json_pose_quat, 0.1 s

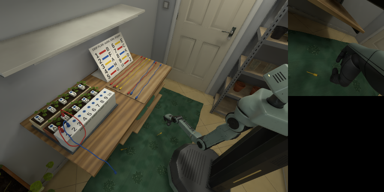R 490 -302 254, 0 0 -100, 77 -64 0, 13, tips 22 34 129, 23 79 131, 8 52 89, -13 48 80. Base. Camera 397 675 1613, 27 -64 -72, -88 -47 9
{"arm": {"position": [0.490, -0.302, 0.254], "rotation": [0.001, -0.904, -0.427, 0.000], "gripper": 0.013, "thumb": [0.022, 0.034, 0.129], "index": [0.023, 0.079, 0.131], "middle": [0.008, 0.052, 0.089], "ring": [-0.013, 0.048, 0.080]}, "base": [0.000, 0.000, 0.000]}

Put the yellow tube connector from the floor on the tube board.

{"arm": {"position": [0.490, -0.302, 0.235], "thumb": [0.022, 0.033, 0.129], "index": [0.023, 0.079, 0.130], "middle": [0.008, 0.052, 0.090], "ring": [-0.013, 0.049, 0.079]}}
